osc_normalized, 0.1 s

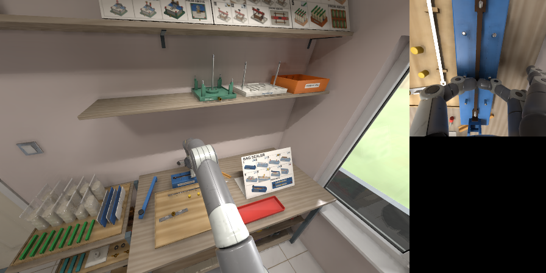R 777 10 70, 0 1 -100, 100 -1 0, 0, tips 0 -14 157, 30 108 169, 0 9 159, -30 110 168. Base. Camera 26 131 886, 81 -25 -53, -29 -96 0

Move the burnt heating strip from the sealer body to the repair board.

[0.000, 0.000, 0.025, 0.000, 0.000, 0.000, 1.00, 0.000, 0.000, 0.000, 0.000, -0.014, 0.005, 0.000, 0.000, 0.000, 0.000, -0.016, 0.008, 0.000, 0.000, 0.000]
